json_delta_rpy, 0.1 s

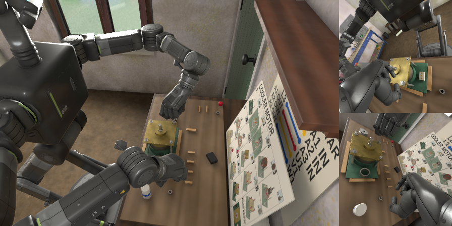R 476 -197 120, 3 -3 -100, 61 80 -1, 9, tips 18 30 106, 18 65 108, 6 43 74, -10 40 66, -21 39 60. L 455 52 141, 7 -8 -99, 75 66 0, 9, tips 17 -30 106, 18 -64 108, 6 -43 74, -10 -40 66, -22 -39 60. Base. Camera 546 -530 744, -13 70 -70, 99 15 -3

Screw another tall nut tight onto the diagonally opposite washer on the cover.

{"right": {"position": {"x": -0.1, "y": 0.3, "z": -19.0}, "rotation": {"roll": -0.7, "pitch": -0.8, "yaw": 0.9}}, "left": {"position": {"x": -0.1, "y": 4.8, "z": 3.6}, "rotation": {"roll": 0.3, "pitch": 0.1, "yaw": 3.9}, "grip": 0.10}}
